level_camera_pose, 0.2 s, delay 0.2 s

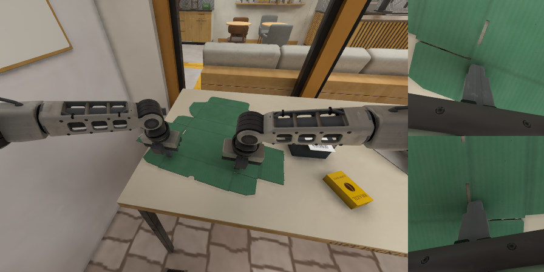R 114 427 313, 4 97 22, 98 0 -21, 0. L -127 427 366, 5 97 22, 98 0 -21, 0. Base. Head 5 43. Camera 444, 0 68 73, 100 0 0
R529607328504597522598500479000 L468607341505597522598500479000 B500500500 E500500

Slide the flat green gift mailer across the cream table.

R527608320502599515599500490000 L465608327502599515599500489000
